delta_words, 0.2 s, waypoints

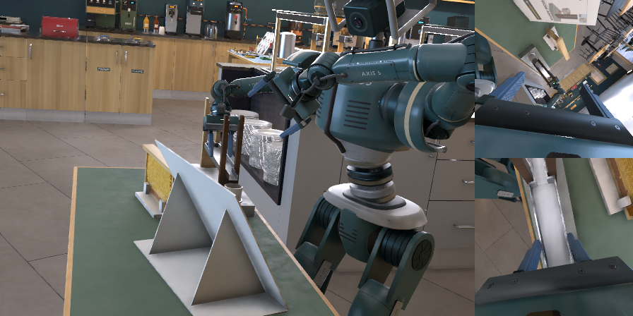R -11 469 1814, 8 93 -36, -97 -1 -24, 51. L 96 232 1306, -45 58 68, -68 -71 15, 109. Base. Camera 598, 2 26 97, 100 -9 0

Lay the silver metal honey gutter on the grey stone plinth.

R down 1 open 23 L right 0 B500500500
